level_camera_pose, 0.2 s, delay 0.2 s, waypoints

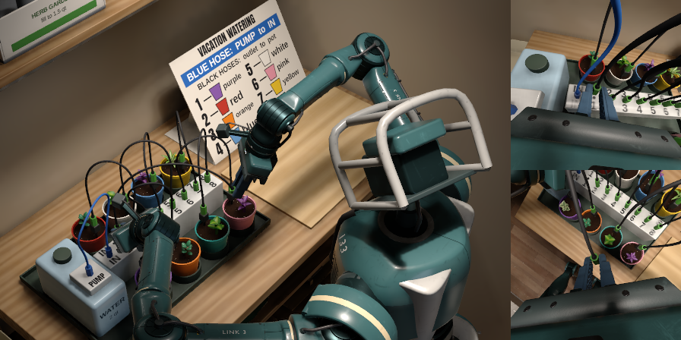R -30 1237 1229, -37 93 -6, -14 1 99, 14. L -289 1332 1193, -52 64 57, 73 -1 69, 14. Base. Camera 1488, 0 69 72, 100 -1 0
R493809557463593494486501599014 L428833548448564557573499569014 B500500500

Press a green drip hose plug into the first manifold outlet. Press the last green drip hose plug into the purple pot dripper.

R492809556461592495488500599000 L427834549448564557573499569001
